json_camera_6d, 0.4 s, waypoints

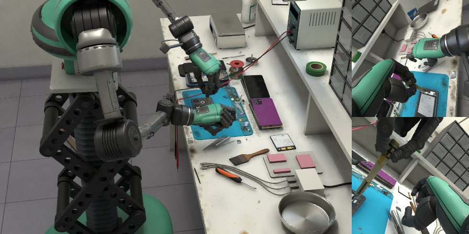R 163 34 1796, 62 59 52, 77 -57 -27, 16, tips 17 25 106, 17 68 107, 6 44 74, -10 41 66, -21 39 60. L 99 -82 1829, 7 82 56, -74 -33 58, 5, tips 15 -38 124, 23 -57 125, 6 -58 124, -10 -43 56, -22 -42 51. Base. Camera 1888, -1 -81 -58
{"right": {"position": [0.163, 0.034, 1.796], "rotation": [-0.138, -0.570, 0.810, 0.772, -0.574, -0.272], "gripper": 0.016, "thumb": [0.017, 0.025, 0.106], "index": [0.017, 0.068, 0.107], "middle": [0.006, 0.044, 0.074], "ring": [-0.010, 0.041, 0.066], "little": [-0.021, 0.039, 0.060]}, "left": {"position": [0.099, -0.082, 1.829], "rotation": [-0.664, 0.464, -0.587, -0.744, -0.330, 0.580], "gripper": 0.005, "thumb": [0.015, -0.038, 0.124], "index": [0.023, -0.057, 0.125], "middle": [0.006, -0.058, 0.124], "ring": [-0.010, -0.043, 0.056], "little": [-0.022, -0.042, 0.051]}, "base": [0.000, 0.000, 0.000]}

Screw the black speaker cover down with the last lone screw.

{"right": {"position": [0.163, 0.034, 1.796], "rotation": [-0.138, -0.570, 0.810, 0.772, -0.574, -0.272], "gripper": 0.016, "thumb": [0.017, 0.025, 0.107], "index": [0.017, 0.068, 0.108], "middle": [0.006, 0.044, 0.074], "ring": [-0.010, 0.041, 0.066], "little": [-0.021, 0.039, 0.060]}, "left": {"position": [0.102, -0.082, 1.831], "rotation": [-0.886, 0.297, -0.357, -0.460, -0.456, 0.762], "gripper": 0.000, "thumb": [0.015, -0.048, 0.120], "index": [0.022, -0.052, 0.123], "middle": [0.006, -0.052, 0.122], "ring": [-0.011, -0.042, 0.057], "little": [-0.021, -0.041, 0.051]}, "base": [0.000, 0.000, 0.000]}
